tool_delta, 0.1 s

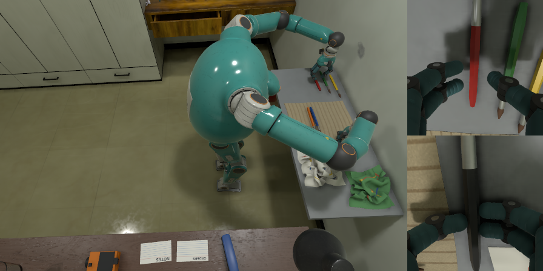R 618 1012 543, -1 100 0, 3 0 -100, 10, tips 0 -16 129, 12 12 130, -12 11 130. L 614 965 983, 1 100 -2, 100 -1 6, 26, tips 0 22 145, 12 -21 147, -12 -21 146. Base. Camera 1840, -4 85 53, 100 5 0

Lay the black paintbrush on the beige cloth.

R500500499500500500490t500503499i500498499m500498499 L500500500500500500501t500500500i500500500m500500500
